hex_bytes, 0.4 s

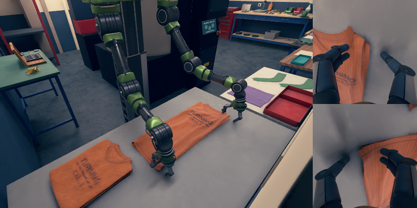R 2 731 486, -20 95 25, -59 -32 74, 71, tips 0 -45 145, 12 43 147, -12 44 146. L 482 731 868, -20 95 24, 57 32 -76, 73, tips 0 46 145, 12 -44 146, -12 -44 147. Base. Camera 762, -2 58 82, 100 3 0

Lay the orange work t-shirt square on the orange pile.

80483A6FC9157FE7FF6A48008268018008008008008008008017C86F76F18038046AB8007E180080080080080080E807800800800
